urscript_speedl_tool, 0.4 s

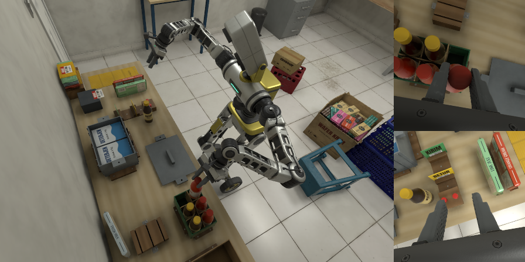R -193 772 1008, -49 85 -19, -34 1 94, 37. L 78 828 346, -49 83 -28, -50 0 87, 29. Base. Camera 1067, 7 81 59, 100 -9 0

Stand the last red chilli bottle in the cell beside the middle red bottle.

speedl(in_tool([0.000, 0.000, 0.000, 0.00, 0.00, 0.00]), a=5) # right
rq_move(169) # right
speedl(in_tool([-0.077, 0.001, 0.113, 0.00, 0.00, 0.00]), a=5) # left
rq_move(211) # left
set_base([0.000, 0.000, 0.000])
